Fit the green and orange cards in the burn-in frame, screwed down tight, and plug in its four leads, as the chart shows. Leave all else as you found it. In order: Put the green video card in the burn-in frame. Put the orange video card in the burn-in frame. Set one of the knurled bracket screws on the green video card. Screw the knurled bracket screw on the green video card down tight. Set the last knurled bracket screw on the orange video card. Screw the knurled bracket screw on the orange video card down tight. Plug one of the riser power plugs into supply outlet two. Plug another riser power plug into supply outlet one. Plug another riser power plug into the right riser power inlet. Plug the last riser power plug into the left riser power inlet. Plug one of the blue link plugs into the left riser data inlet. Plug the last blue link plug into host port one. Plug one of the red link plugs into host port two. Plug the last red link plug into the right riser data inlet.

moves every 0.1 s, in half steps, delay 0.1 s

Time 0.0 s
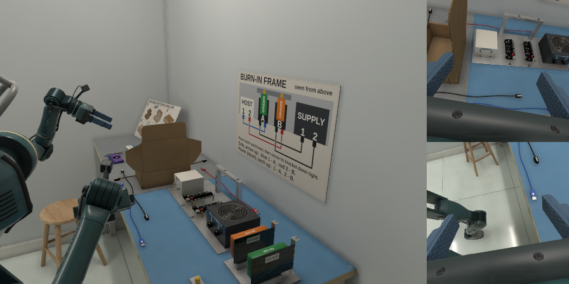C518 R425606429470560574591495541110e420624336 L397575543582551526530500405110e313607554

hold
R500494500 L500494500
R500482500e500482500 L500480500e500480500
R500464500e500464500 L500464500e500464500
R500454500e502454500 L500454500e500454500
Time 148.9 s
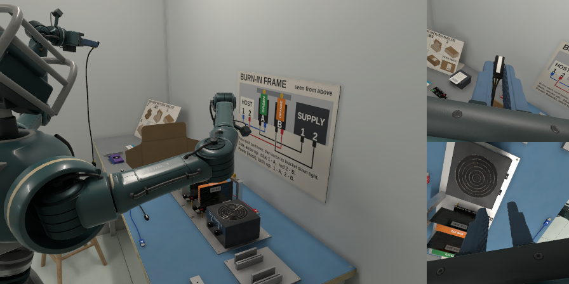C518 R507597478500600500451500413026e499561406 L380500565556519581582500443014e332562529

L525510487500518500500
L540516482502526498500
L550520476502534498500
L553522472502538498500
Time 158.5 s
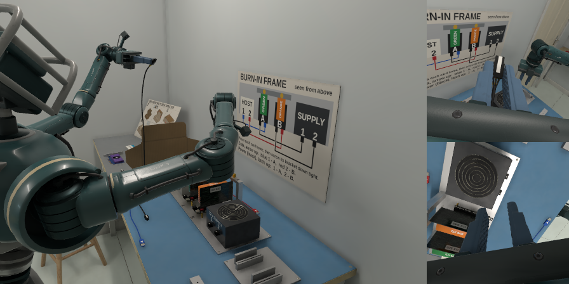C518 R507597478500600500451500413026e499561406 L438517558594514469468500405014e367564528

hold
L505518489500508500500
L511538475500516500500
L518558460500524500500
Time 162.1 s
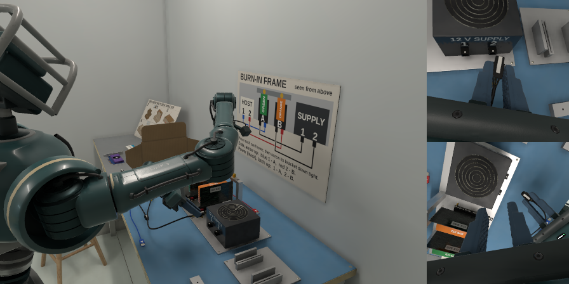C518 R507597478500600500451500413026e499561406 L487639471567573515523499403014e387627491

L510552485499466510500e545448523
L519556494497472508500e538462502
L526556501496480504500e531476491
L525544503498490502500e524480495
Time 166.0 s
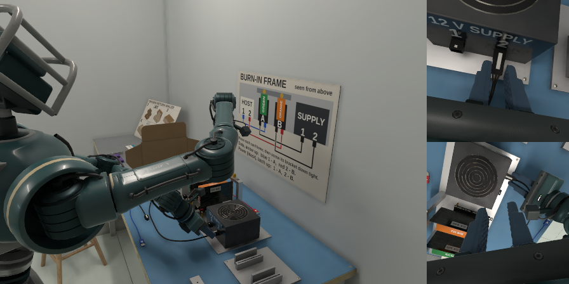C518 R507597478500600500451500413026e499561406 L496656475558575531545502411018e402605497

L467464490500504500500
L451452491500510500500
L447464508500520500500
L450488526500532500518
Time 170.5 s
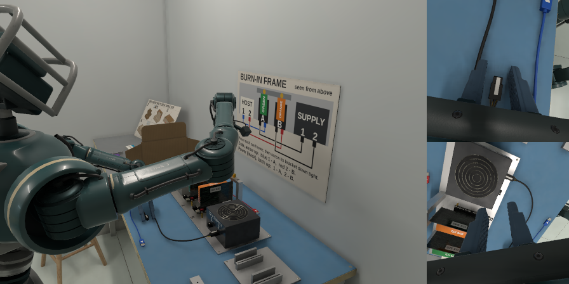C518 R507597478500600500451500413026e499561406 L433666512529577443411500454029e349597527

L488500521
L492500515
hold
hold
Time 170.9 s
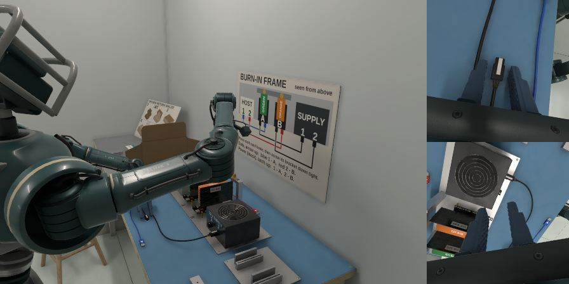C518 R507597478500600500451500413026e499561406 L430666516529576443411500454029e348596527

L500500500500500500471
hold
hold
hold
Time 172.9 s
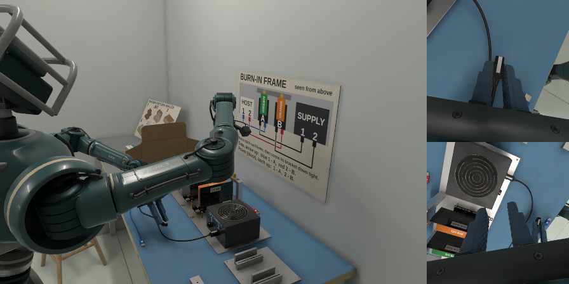C518 R507597478500600500451500413026e499561406 L460650474550576458436500424014e365588527

L557500413500474500500
L557500417500474500500
L556500423500472498500
L554500438498470498500
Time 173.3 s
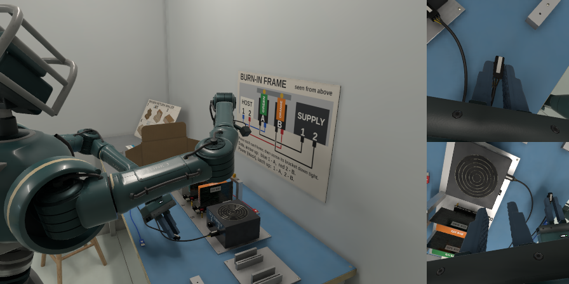C518 R507597478500600500451500413026e499561406 L471650458556576467449500414014e382590520

L541500473498466498500
L527500509500462500500e514526482
L516498533500462500500e501516494
L511498541500462500500
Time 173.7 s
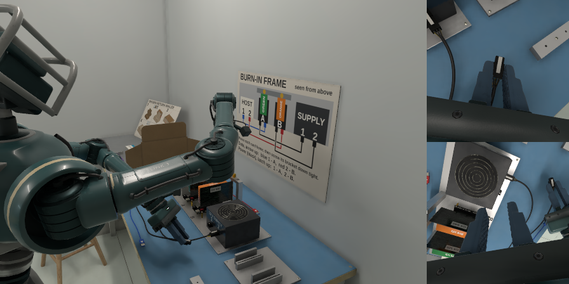C518 R507597478500600500451500413026e499561406 L477650457564575482473500404014e387596515

L509500545500462500500
L507500546500462500500
L507500546500462500500
L507500546500462500500
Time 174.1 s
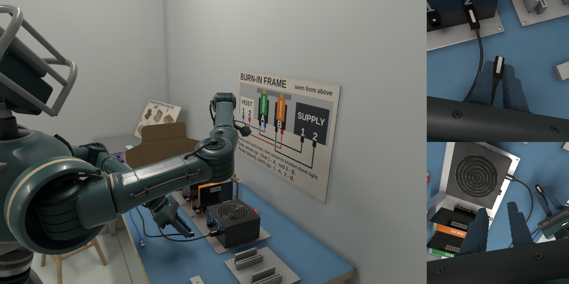C518 R507597478500600500451500413026e499561406 L479650467566575501501500400014e386601514

L507500544500464502500
L507500544500464502500
L509500545500462500500e511502491
L511506543500464500500
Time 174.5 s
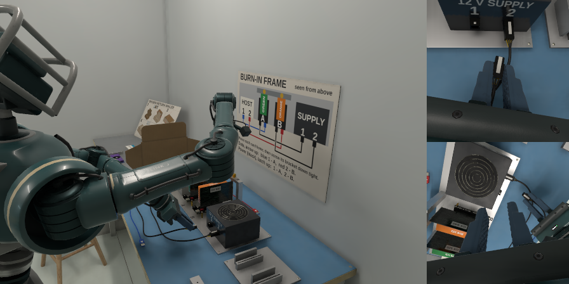C518 R507597478500600500451500413026e499561406 L480650477563575519529500404014e387602512

L518520540500472500500
L526534535500480500500
L525532523500488500500
L517524512
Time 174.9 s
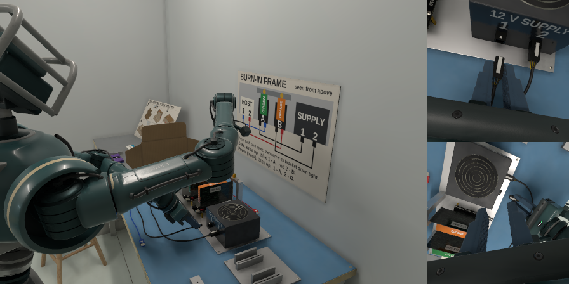C518 R507597478500600500451500413026e499561406 L485655484559575529544500410014e390605508

L508512503
L502504502
hold
hold
L509498505504500500500
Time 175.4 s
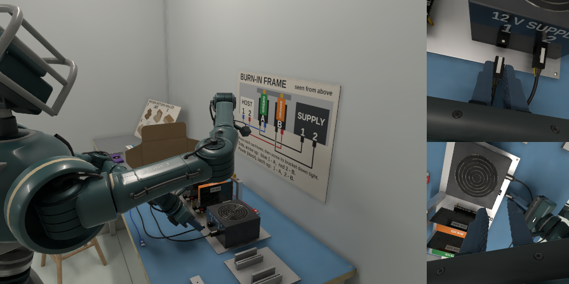C518 R507597478500600500451500413026e499561406 L486657485559575529544500410014e391606508

L517498508504498502500
L517498506
L513498505502500500500
L511500505
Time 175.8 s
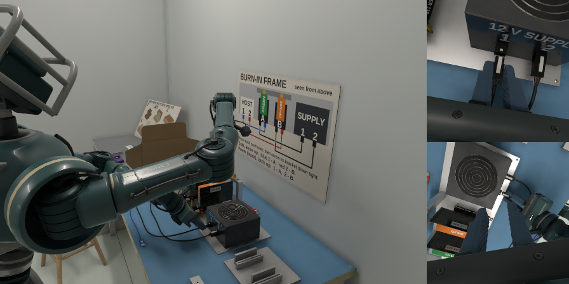C518 R507597478500600500451500413026e499561406 L489657486558575531545502411014e393605506

L511500505
L513502507
L517502508
L517502508
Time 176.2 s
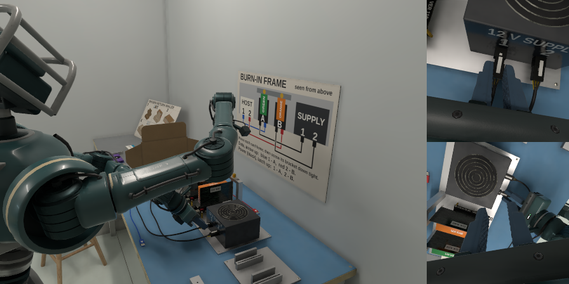C518 R506596478500600500451500413026e499561406 L490657487558575531545502411014e394605505

hold
hold
L517502508
L521502510
L525502511
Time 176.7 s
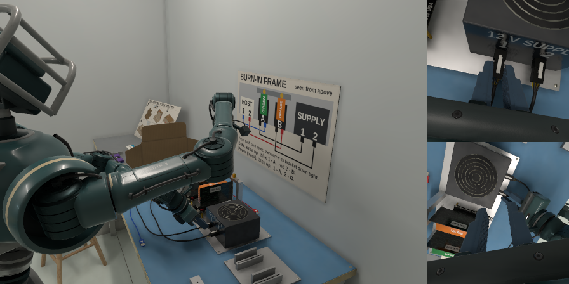C518 R506596478500600500451500413026e499561406 L491656487557576531545503411014e395604505

L528502513
L523502512
L519500510
L509500505
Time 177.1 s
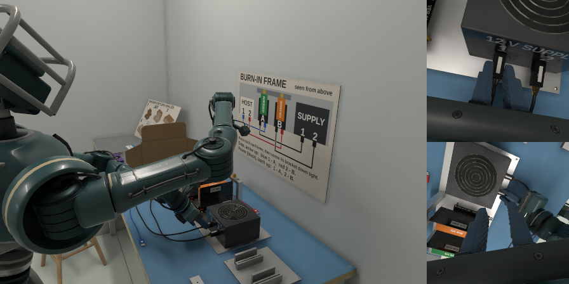C518 R506596478501600500451500413026e499561406 L492657488557576531545503411014e395604505

L498500498
L496500498
hold
hold
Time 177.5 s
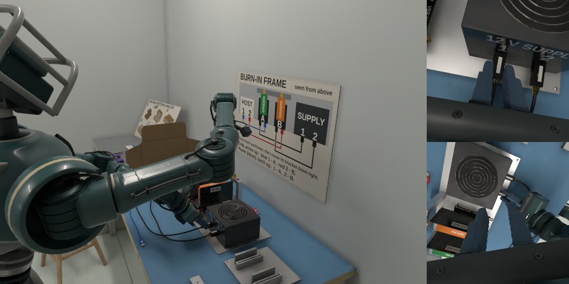C518 R507597478500600500451500413026e499561406 L492657488559575531545502411014e394605505

hold
L496500496498500500510
L496500496498500500504
hold
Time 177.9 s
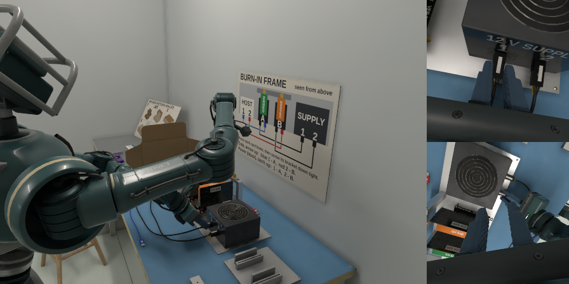C518 R507597478500600500451500413026e499561406 L491657487559575531545502411022e394605506

L492492497
L483482494
L467462492502496500500
L451452495502492502500
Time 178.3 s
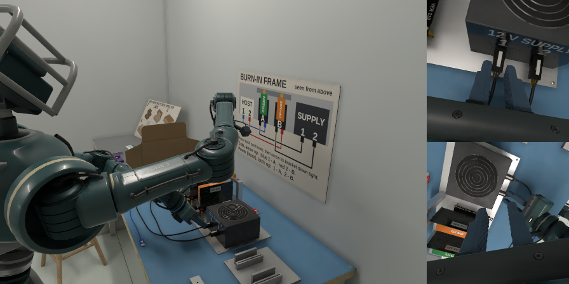C518 R507597478500600500451500413026e499561406 L487652486559575532546502411018e392604508

L444466524500482502500e473484529
L444488558498470500518e463492530
L444502575498466500500
L446504576498464502500
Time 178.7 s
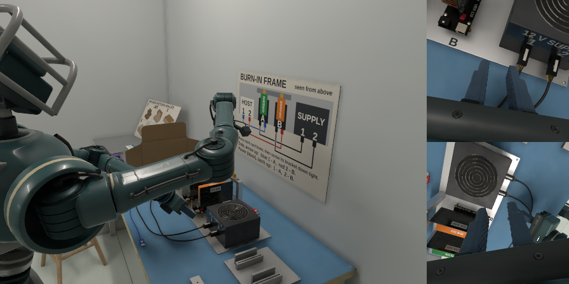C518 R507597478500600500451500413026e499561406 L475648496552575541561501421033e384602514

L446504576500464502500
L446504576500464500500
L446506576500464500500
L446506574498466502500
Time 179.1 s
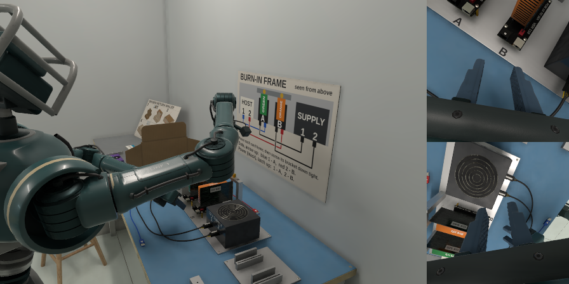C518 R507597478500600500451500413026e499561406 L463649512539575553580501440036e376603518

L446504572498466502500
L446504572500464500500e467494516
L446504572500464500500
L446504574500464500500
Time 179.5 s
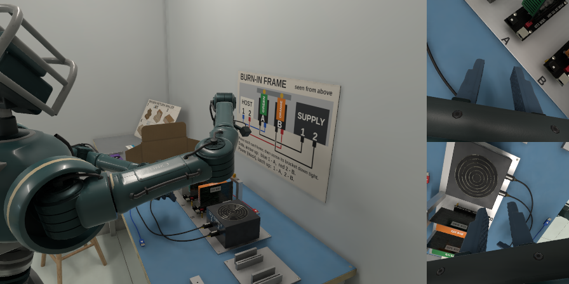C518 R507597478500600500451500413026e499561406 L451649528523576561593501464036e369603521

L444506573500464500500
L444506573500464500500
L445504570498466500500e475482513
L445506570498466500500e478470517
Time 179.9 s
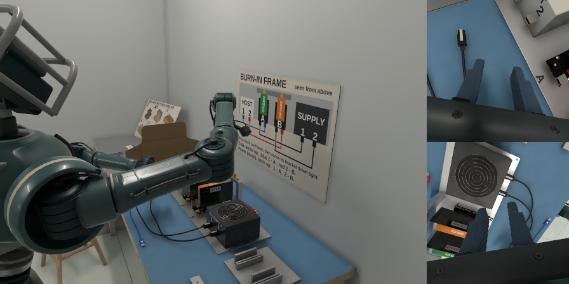C518 R507597478500600500451500413026e499561406 L438651544506576564599500490036e362601524

L449514568500468500500
L452524560500470500500
L472530535498480500500
L487530513
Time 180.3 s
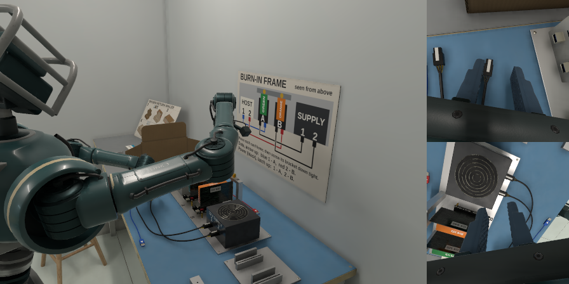C518 R507597478500600500451500413026e499561406 L428655556493577564599500511036e359600525

L498518502
hold
hold
hold
L496522498500500500491
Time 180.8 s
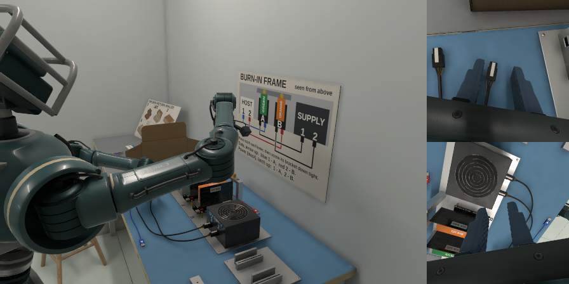C518 R507597478500600500451500413026e499561406 L428657556493577564599500511036e359601524

L494544497
L496544496
L500528498
L500514498
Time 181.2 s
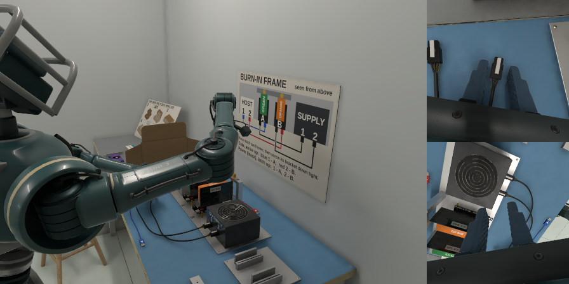C518 R507597478500600500451500413026e499561406 L427665556493577564599500511027e359605523

hold
L500504500500500500473
hold
hold
hold
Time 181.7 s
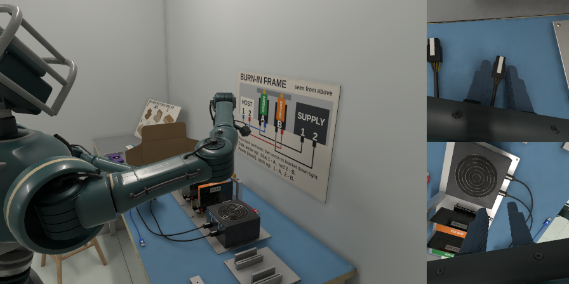C518 R506596478500600500451500413026e499561406 L427665556492576564599500512015e359605523

hold
hold
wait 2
L502484498
L502462496
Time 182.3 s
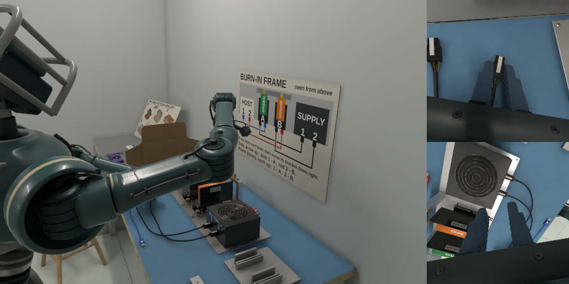C518 R507597478500600500451500413026e499561406 L427665556492577564599500511014e359604523

L503436492500502500500
L508424485500506500500
L524436479500518500500
L539460474498530500500
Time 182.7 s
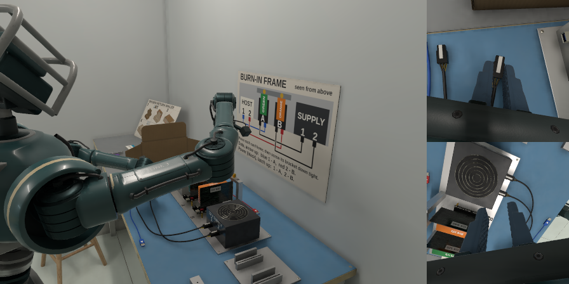C518 R507597478500600500451500413026e499561406 L429652553496577564600500507014e358599525

L549478473498536500500
L551488472498536500500
L551494470498538500500
L549494471498538500500
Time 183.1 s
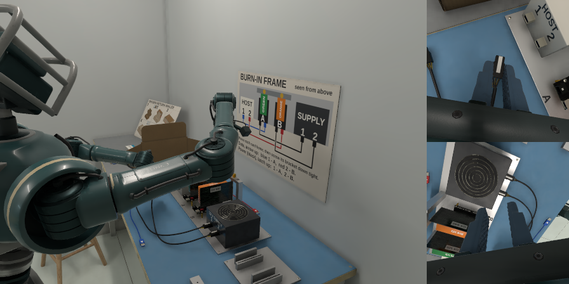C518 R507597478500600500451500413026e499561406 L439647547512578562598500481014e360597526

L547494471500536500500e508486503
L547494469500536500500e508486503
L546496465498538500500
L542500461498538500500
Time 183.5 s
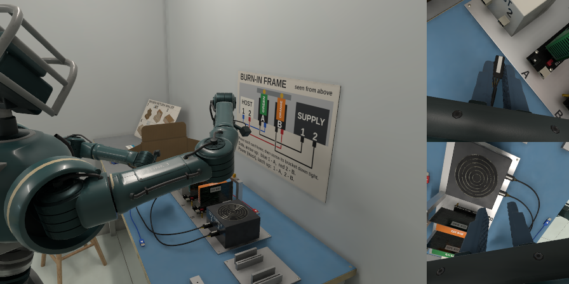C518 R507597478500600500451500413026e499561406 L450646540528578556589501454014e363595526

L540502457500538500500
L537504454500536498500
L535506452498536498500
L533508450498538500500
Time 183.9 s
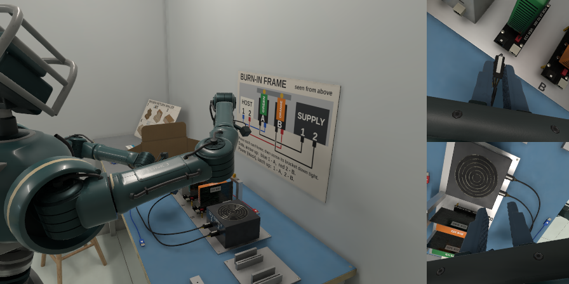C518 R507597478500600500451500413026e499561406 L459647531542579545573500431014e364596525

L535510448500538500500
L535514450500536500500
L534530458500530500500
L531544468500522498500
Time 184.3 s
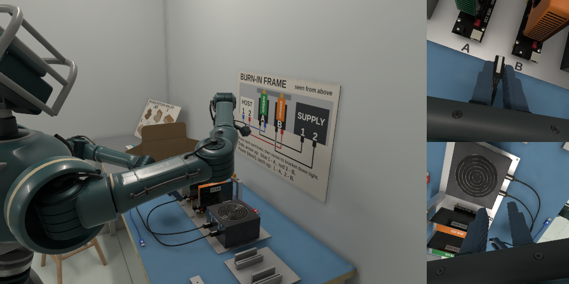C518 R507597478500600500451500413026e499561406 L466650520553579532551500414014e367597524

L522542481
L511532493e513508493
L504516500500500500500e506500497
hold
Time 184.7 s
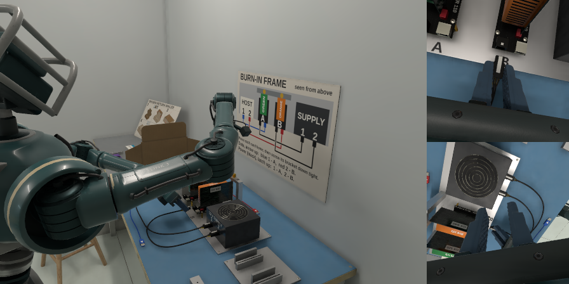C518 R507597478500600500451500413026e499561406 L470658517555579528545500411014e370600522

hold
hold
hold
L504500502502500500500
L511498505504502498500
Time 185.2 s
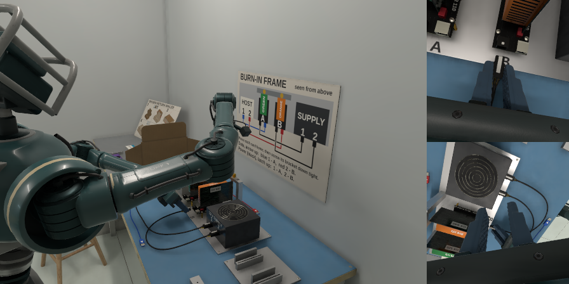C518 R507597478500600500451500413026e499561406 L471658517555579528545501411014e370600522

L513498507504502498500
L511500507
L509500505
L511500505
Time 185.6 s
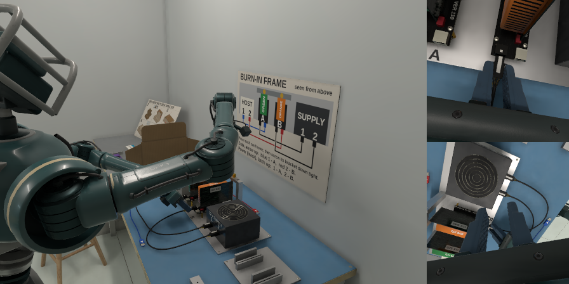C518 R507597478500600500451500413026e499561406 L473658518556577529544502410014e372600521

L513500507
L515500508
hold
hold
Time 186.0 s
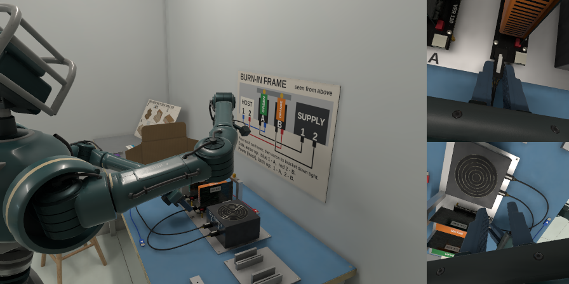C518 R506596478500600500451500413026e499561406 L474658519555578529544502410014e373600521

L517500508
L521500510
L523500512
L528502513
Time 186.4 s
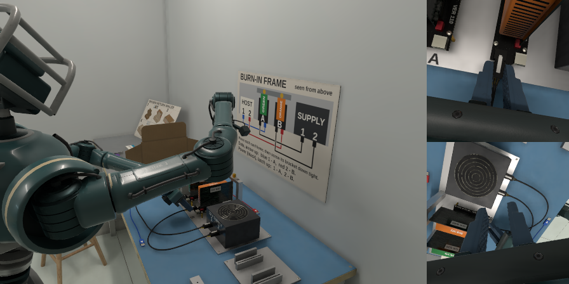C518 R506596478500600500451500413026e499561406 L475658519555579529544502410014e374600520

hold
L519500508
L508500503
L498500498
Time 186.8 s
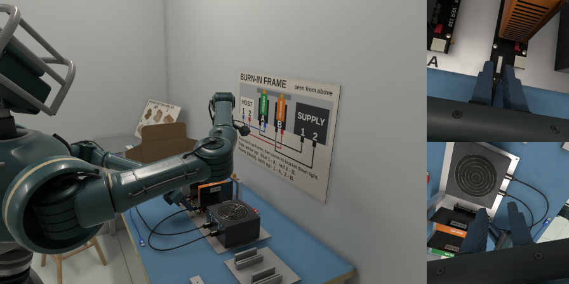C518 R506596478500600500451500413026e499561406 L475658520555578529544502410014e374600520

L496500496
L496500496
hold
hold
L496500496498500500510
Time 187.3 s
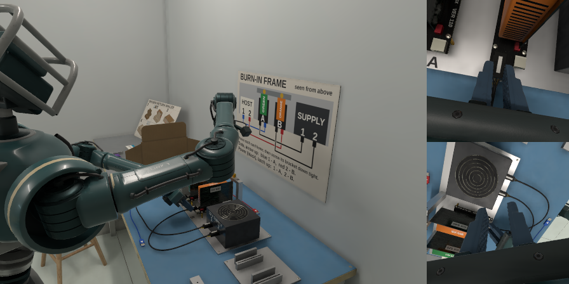C518 R507597478500600500451500413026e499561406 L475658519556577529544502410014e373600521

L496500496498500500504
L496498496
L492490497
L483478494
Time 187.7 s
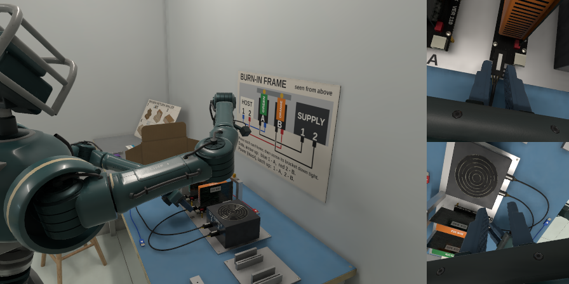C518 R507597478500600500451500413026e499561406 L474657519556577529544501410018e372600521

L465460492502494502500
L447450494502488500500
L443466510500478500500e464484516
L445490528498468500518e473494509
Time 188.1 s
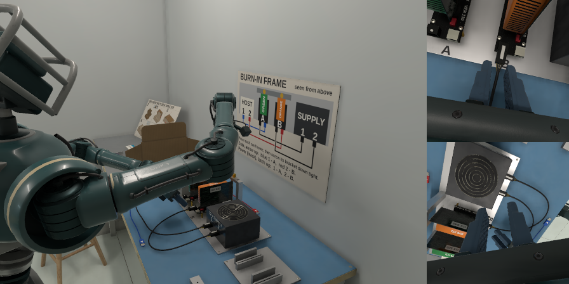C518 R507597478500600500451500413026e499561406 L466649517555577533550502413018e365597524

L450502536500462500500e478502504
L448504538500460500500
L450502538500462500500
L450502538500462500500
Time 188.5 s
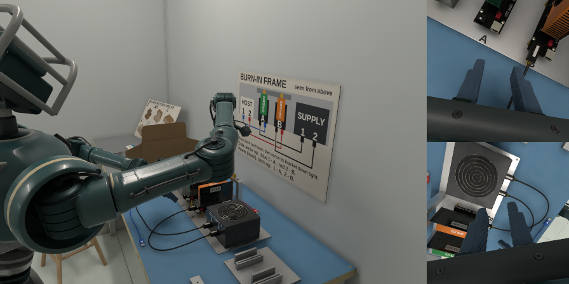C518 R507597478500600500451500413026e499561406 L454649525544577546572501431036e360598525

L448504538500462500500
L448504538500462502500
L450502536500462502500
L448504536500462500500
